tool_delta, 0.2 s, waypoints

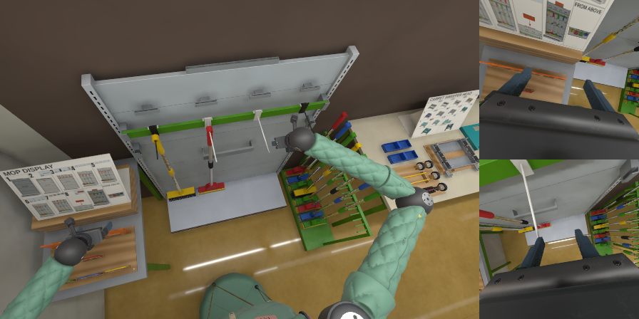R 271 919 511, -10 90 42, 97 0 24, 60. L -499 1065 148, -12 86 49, 97 0 24, 102. Base. Camera 1355, 8 91 41, 100 -9 0

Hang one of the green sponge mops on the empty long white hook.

R487561495500500500500 L500500500500500500501 B500500500
